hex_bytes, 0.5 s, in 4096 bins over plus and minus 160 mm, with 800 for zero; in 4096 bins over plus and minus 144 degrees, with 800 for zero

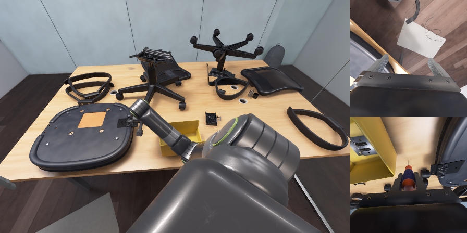R -138 590 508, 1 91 41, -100 0 4, 31. L -597 520 118, 0 100 0, -65 0 -76, 110. Camera 745, 0 72 69, 100 0 0

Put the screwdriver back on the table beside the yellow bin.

A5F80286B7FE7B5801BB8800800800800800800000
